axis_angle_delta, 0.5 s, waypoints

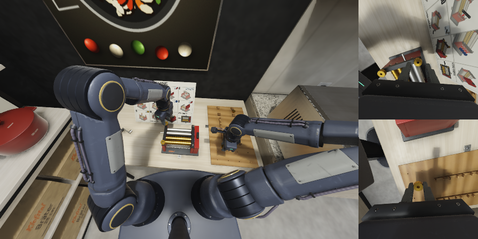R 286 -267 967, 0 -1 -100, 97 -24 1, 25. L 454 50 1007, 0 0 -100, 85 -53 0, 38. Base. Head -3 55. Camera 44 -6 1596, 57 -3 -82, -6 -100 0

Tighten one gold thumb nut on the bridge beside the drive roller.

right position: 1.6 13.7 5.1; rotation: 0.01 0.00 1.00 21.0; gripper: 0.0
left position: 0.0 -0.1 0.0; rotation: -0.39 0.01 -0.92 0.1
base: 0.0 0.0 0.0
head: 0.1 0.0
